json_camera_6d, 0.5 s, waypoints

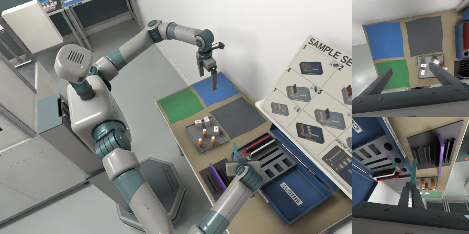R 285 191 980, 13 -8 99, -98 11 14, 9. L 177 -201 1176, 18 62 77, 40 67 -63, 128. Base. Camera 1078, -18 -62 -77
{"right": {"position": [0.285, 0.191, 0.980], "rotation": [0.117, 0.991, 0.066, -0.985, 0.107, 0.139], "gripper": 0.009}, "left": {"position": [0.177, -0.201, 1.176], "rotation": [0.900, -0.416, 0.128, 0.398, 0.668, -0.628], "gripper": 0.128}, "base": [0.000, 0.000, 0.000]}

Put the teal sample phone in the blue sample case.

{"right": {"position": [0.303, 0.187, 0.982], "rotation": [-0.115, 0.986, 0.124, -0.931, -0.150, 0.332], "gripper": 0.000}, "left": {"position": [0.177, -0.201, 1.176], "rotation": [0.900, -0.417, 0.127, 0.399, 0.669, -0.628], "gripper": 0.128}, "base": [0.000, 0.000, 0.000]}
